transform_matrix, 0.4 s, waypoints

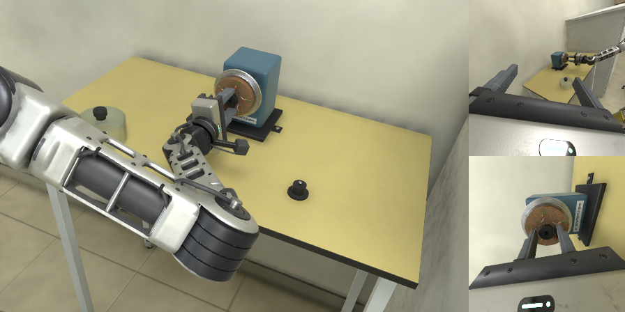R 441 -472 964, 95 -32 0, -5 -16 -99, 38. L 347 189 1221, 40 -91 -7, -84 -33 -43, 110. Camera -350 -518 1436, 79 3 -61, 9 -99 7
right matrix: -0.312 -0.052 0.949 0.441 -0.935 -0.163 -0.316 -0.472 0.171 -0.985 0.002 0.964; gripper: 0.038
left matrix: -0.374 -0.837 0.399 0.347 -0.232 -0.332 -0.914 0.189 0.898 -0.435 -0.070 1.221; gripper: 0.110

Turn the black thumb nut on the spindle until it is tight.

right matrix: -0.169 -0.270 0.948 0.442 -0.504 -0.803 -0.319 -0.472 0.847 -0.532 0.000 0.965
left matrix: -0.374 -0.837 0.400 0.347 -0.232 -0.333 -0.914 0.189 0.898 -0.435 -0.070 1.221
